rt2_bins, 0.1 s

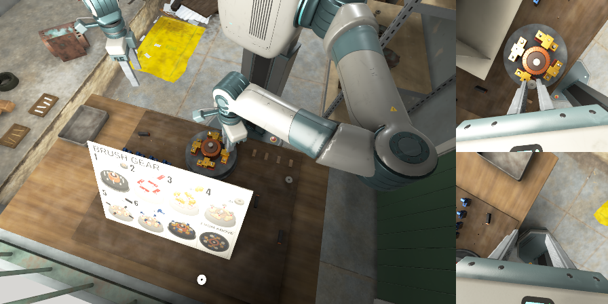R 435 -272 153, 0 0 -100, -76 -65 0, 72. L 448 157 110, 0 0 -100, -52 -86 0, 23. Base. Camera 729 333 746, -37 -23 -90, -59 81 3

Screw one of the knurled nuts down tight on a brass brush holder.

0 128 128 128 128 128 128 112 128 128 128 127 129 126 255 128 128 128
